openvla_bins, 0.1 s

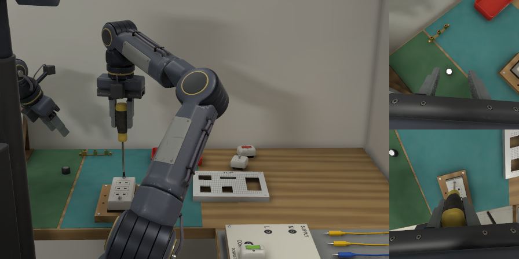R -184 -18 1530, -2 94 35, 99 7 -13, 29. L -375 -2 1656, 39 65 65, 70 26 -67, 50. Base. Camera 726, 0 -94 -35

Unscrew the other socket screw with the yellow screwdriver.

128 128 128 128 128 128 0 128 128 128 128 128 128 117 128 128 128
